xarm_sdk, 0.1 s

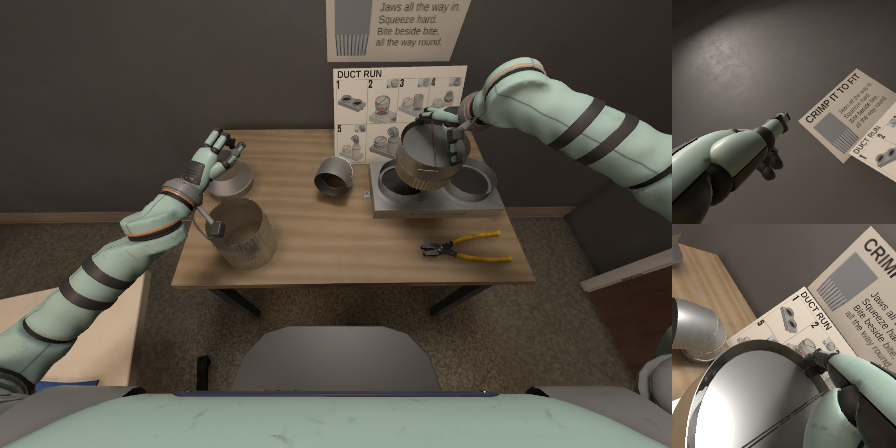R 543 -217 287, 0 1 -100, 94 33 0, 81, tips 2 -24 93, 17 110 89, 3 110 91. L 490 218 300, 76 -26 -59, -56 19 -80, 0, tips 54 -80 67, 19 -67 88, 4 -71 93. Base. Head 0 54. Camera 104 0 680, 51 0 -86, 0 -100 0
right.set_servo_cartesian([542.9, -216.8, 287.1, 180.0, -0.5, 109.1])
right.set_gripper_position(850)
right.move_thumb(1.8, -24.1, 92.6)
right.move_index(17.4, 110.3, 89.1)
right.move_middle(3.4, 110.4, 90.9)
left.set_servo_cartesian([490.4, 217.8, 299.6, -126.4, 0.2, -108.9])
left.set_gripper_position(0)
left.move_thumb(53.8, -79.8, 67.5)
left.move_index(19.2, -67.2, 87.9)
left.move_middle(3.9, -70.5, 93.4)
base.move(0.0, 0.0, 0.0)
head.move(0.0, 54.5)

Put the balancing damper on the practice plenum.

right.set_servo_cartesian([579.6, -214.5, 252.3, 178.8, -1.1, 113.1])
right.move_thumb(14.0, -51.1, 61.7)
right.move_index(21.4, 120.3, 81.1)
right.move_middle(1.9, 133.5, 70.1)
left.set_servo_cartesian([491.6, 217.9, 299.1, -126.4, 0.1, -108.9])
left.move_thumb(53.8, -79.7, 67.6)
left.move_index(18.9, -67.6, 87.9)
left.move_middle(3.8, -70.6, 93.5)
base.move(-0.1, 0.0, 0.0)
